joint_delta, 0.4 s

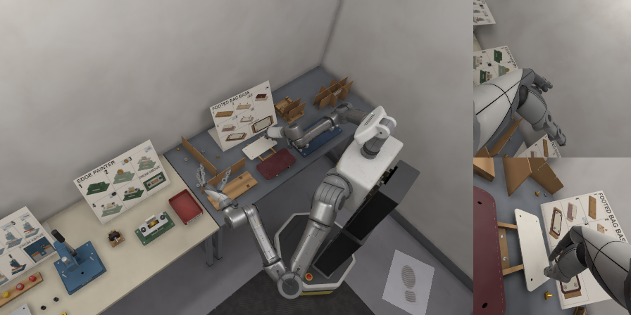R joints 37 39 -71 115 1 -75 48, 583 -110 75, 26 -29 -92, 85 52 7, 6, tips 16 34 135, 17 67 136, 7 47 80, -11 44 71. L joints -20 56 29 134 64 -18 103, 508 452 488, 56 -81 17, -82 -57 2, 104, tips 9 10 133, 25 -112 135, 7 -113 135, -11 -113 131. Torso joints 805. Base. Camera -15 993 1735, 33 -43 -84, -75 -66 4

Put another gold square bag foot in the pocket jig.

R472543543476498480551500t500500500i500500500m500500500r500500499 L500500501500500500500500
